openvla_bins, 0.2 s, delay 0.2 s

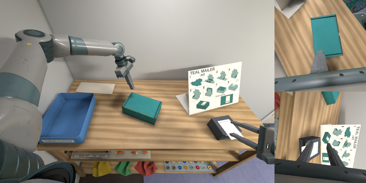R 469 181 601, -17 -11 98, 0 -99 -11, 50. L -33 -28 813, 31 77 56, -40 64 -66, 0. Base. Head 24 44. Camera 712, 1 -71 -70

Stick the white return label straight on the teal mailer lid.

142 135 126 137 128 124 100 128 128 128 128 128 128 0 128 128 128 128 128
